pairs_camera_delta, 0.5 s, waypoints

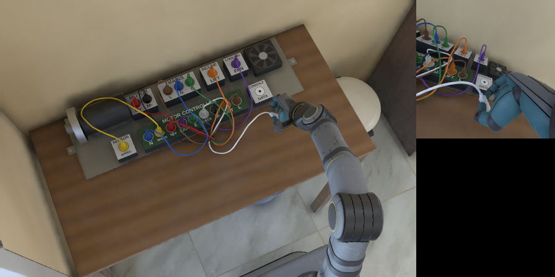R 175 -62 1440, -33 40 85, -10 -91 39, 3, tips 15 28 90, 15 48 92, 6 38 53. Base. Camera 1424, -1 -35 -94

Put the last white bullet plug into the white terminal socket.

position x=-12 y=-53 z=+12 rotation rx=+1.0 ry=-21.0 rz=+12.2 grip=-3 thumb thumb_x=+2 thumb_y=+13 thumb_z=-6 index index_x=+3 index_y=-12 index_z=-7 middle middle_x=+0 middle_y=+0 middle_z=+0
